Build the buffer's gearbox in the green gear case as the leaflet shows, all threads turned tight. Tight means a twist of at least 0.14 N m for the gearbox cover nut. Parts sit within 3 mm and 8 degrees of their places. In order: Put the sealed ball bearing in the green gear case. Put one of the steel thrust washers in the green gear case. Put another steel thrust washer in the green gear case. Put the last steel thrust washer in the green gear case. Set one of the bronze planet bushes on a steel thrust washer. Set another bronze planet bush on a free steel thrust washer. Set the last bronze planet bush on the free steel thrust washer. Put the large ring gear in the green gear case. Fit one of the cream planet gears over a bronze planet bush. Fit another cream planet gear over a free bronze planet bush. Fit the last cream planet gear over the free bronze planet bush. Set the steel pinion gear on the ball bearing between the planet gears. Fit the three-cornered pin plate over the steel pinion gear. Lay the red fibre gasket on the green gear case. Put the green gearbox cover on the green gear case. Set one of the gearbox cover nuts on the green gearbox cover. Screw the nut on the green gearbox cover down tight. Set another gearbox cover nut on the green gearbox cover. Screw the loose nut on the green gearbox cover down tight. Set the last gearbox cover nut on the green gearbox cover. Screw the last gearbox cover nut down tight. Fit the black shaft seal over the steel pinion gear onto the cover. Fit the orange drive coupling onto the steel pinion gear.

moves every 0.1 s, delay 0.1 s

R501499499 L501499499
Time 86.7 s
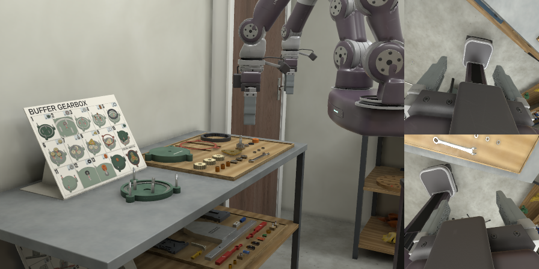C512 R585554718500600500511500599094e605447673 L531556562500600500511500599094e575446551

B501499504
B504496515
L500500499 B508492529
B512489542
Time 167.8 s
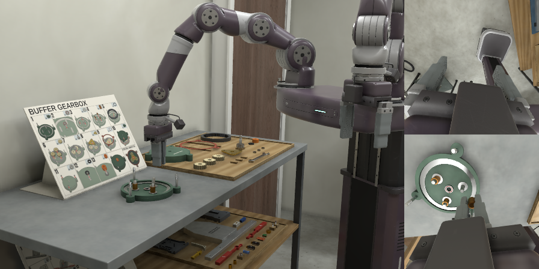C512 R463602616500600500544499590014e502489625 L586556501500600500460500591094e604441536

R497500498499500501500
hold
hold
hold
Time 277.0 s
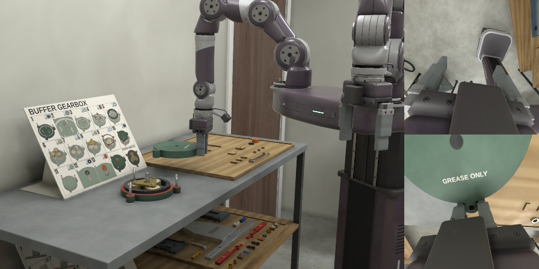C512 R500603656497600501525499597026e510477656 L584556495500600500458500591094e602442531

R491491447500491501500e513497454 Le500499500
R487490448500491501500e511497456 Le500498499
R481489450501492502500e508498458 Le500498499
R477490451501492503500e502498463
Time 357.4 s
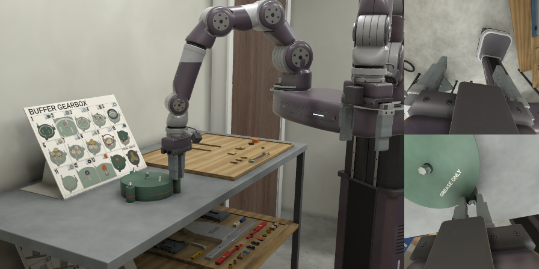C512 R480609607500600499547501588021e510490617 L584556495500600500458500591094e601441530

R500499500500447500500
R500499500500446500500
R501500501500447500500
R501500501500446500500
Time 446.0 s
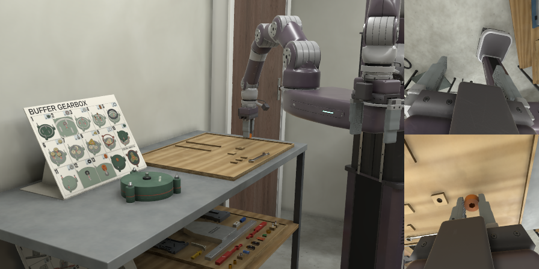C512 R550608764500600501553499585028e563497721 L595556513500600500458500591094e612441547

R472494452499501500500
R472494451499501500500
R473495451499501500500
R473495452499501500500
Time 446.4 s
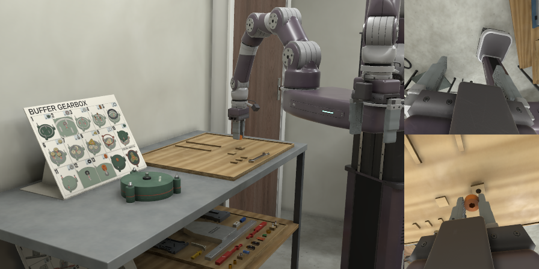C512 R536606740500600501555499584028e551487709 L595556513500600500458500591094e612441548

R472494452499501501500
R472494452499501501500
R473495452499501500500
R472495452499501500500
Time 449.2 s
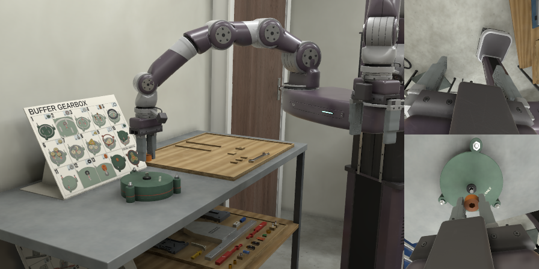C512 R456594605500600500565500576028e512499626 L595556512500600500458500591094e612441548

hold
hold
hold
R501500501
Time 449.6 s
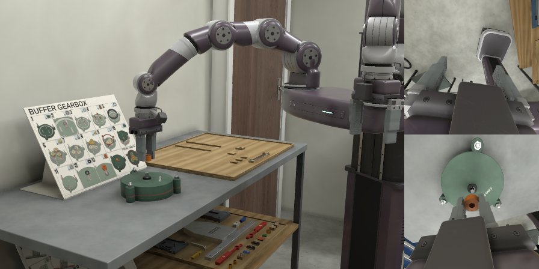C512 R457594605500600500565500576028e512500626 L595556512500600500458500591094e612441548

R501500502
hold
hold
hold
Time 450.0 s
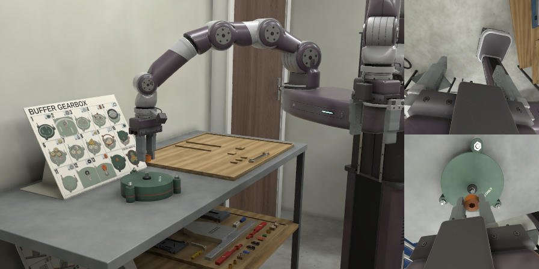C512 R457594606500600500565500576028e511500626 L595556512500600500458500591094e612441548

R502512501500495500500
R503523501500491500500
R502519501500494500500
R501509501
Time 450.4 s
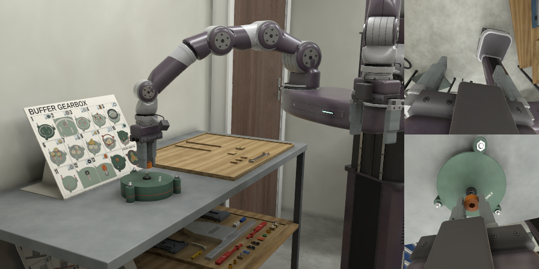C512 R457601606500600500559500581028e511505626 L595556512500600500458500591094e612441548

R501505501
R501504500
R501502500
R501501501
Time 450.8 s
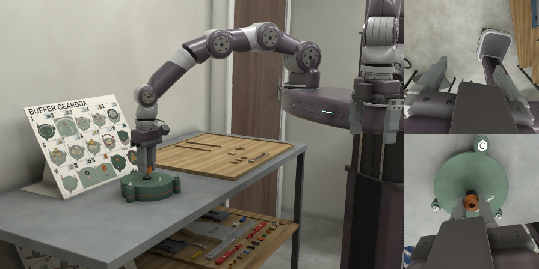C512 R457604606500600500559500581028e510506626 L595556512500600500458500591094e612441548

R501501501
R501502501
R500503500
R501505500
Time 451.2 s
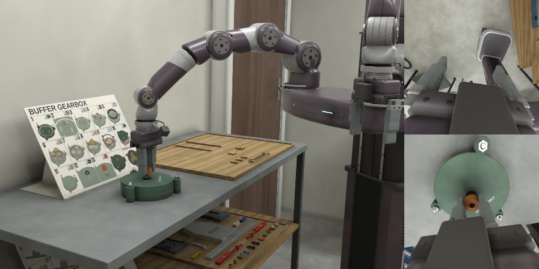C512 R457604606500600500559500581028e510507626 L595556512500600500458500591094e612441548

hold
R501504501
hold
hold
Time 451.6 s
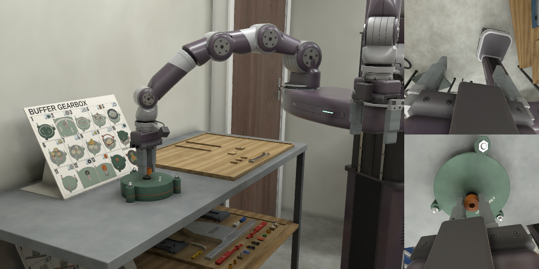C512 R457605606500600500559500581028e510508626 L595556512500600500458500591094e612441547

hold
R501506500
R501508500
R502510501
R502512501
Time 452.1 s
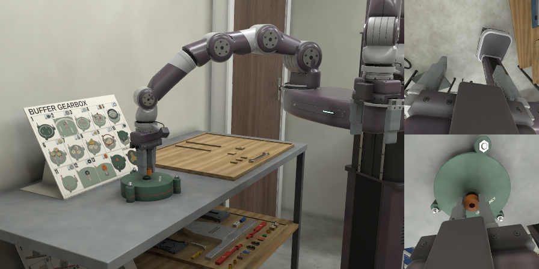C512 R457605606500600500559500581028e510509626 L595556512500600500458500591094e612441547

R502513501
R502514501
R502514501
R502515501
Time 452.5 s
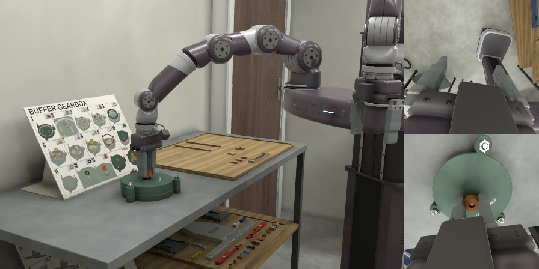C512 R457607606499600500559500581028e510511626 L595556512500600500458500591094e612441547

R502515501
R502515501
R502516501
hold
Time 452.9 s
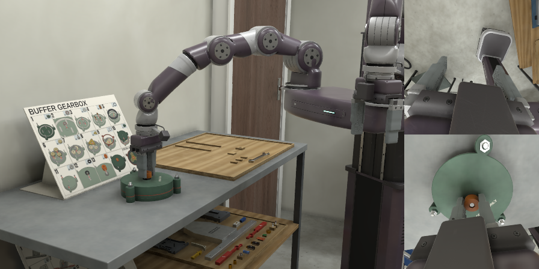C512 R457607606499600500559500581028e510511626 L596556512500600500458500591094e612441547

hold
R502508501
R502501501
R502500501500506499500
R502499501500512500500
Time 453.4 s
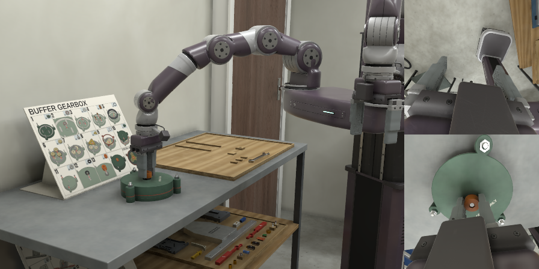C512 R457607606500600500559500581028e510510626 L595556512500600500458500591094e612442547

R502499501500515501500
R501500500500516500500
R501500500500515500500
R501499500500514500500
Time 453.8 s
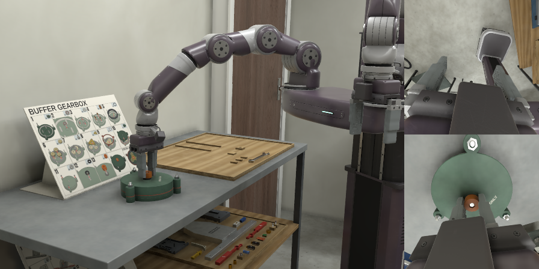C512 R457607606500600500574500567028e510510626 L595556512500600500458500591094e612441548

R501499501500509500500
hold
hold
hold
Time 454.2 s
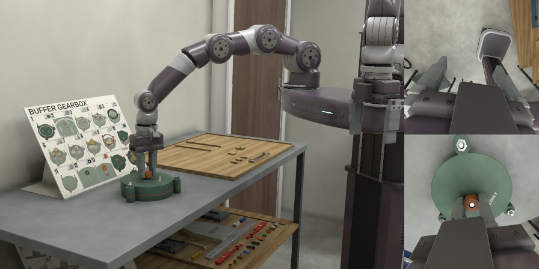C512 R457607606500600500582500557028e510510626 L595556512500600500458500591094e612441548

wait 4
R501499501500500500512
hold
hold
hold
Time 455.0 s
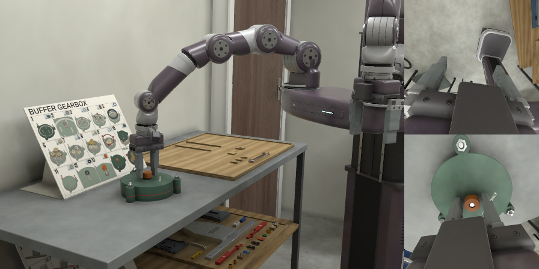C512 R457607606500600500582500557040e510509626 L595556512500600500458500591094e612441548

R501493500
R501481500
R506471502
R514467506
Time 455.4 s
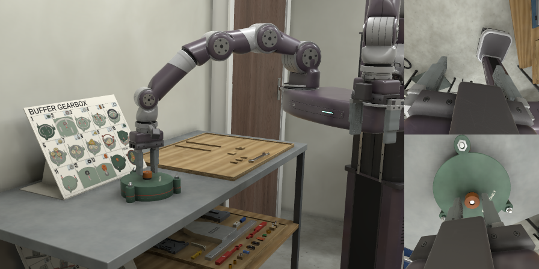C512 R457604606500600500582500557040e510506626 L594556512500600500458500591094e612441548

R523467509
R531469512
R537472514500500499520
R540475514
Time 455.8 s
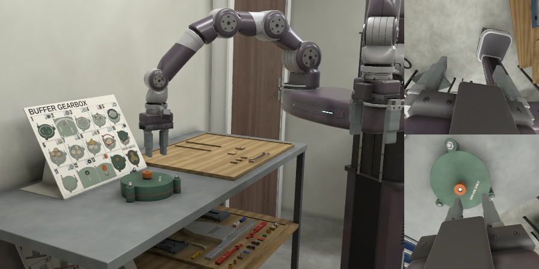C512 R466590609499600500582501557040e516488628 L595556512500600500458500591094e612441548

R537480513
R529488511
R520494508
R509498504
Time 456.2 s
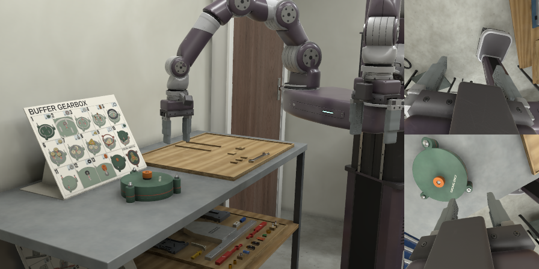C512 R481582614499600499582501557060e526474631 L595556512500600500458500591094e612441547

hold
hold
R501499501
hold
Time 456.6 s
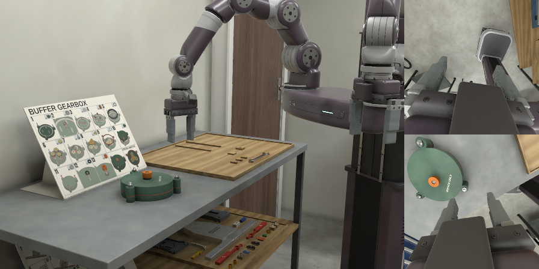C512 R483581615500600500582500557060e527472632 L594556512500600500458500591094e612441547

hold
hold
hold
hold
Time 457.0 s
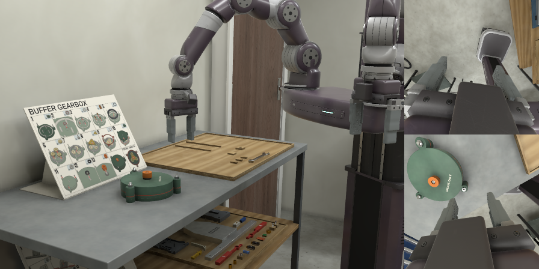C512 R483581615500600500582500557060e527472632 L595556512500600500458500591094e612441548

hold
hold
hold
hold
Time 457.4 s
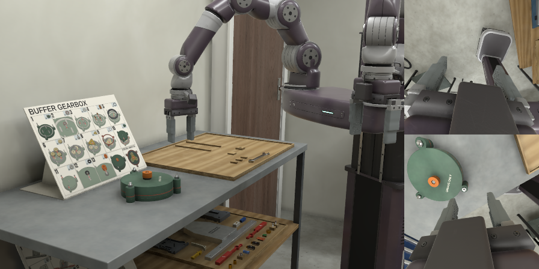C512 R483581615500600500582500557060e527472632 L595556512500600500458500591094e612441548

done
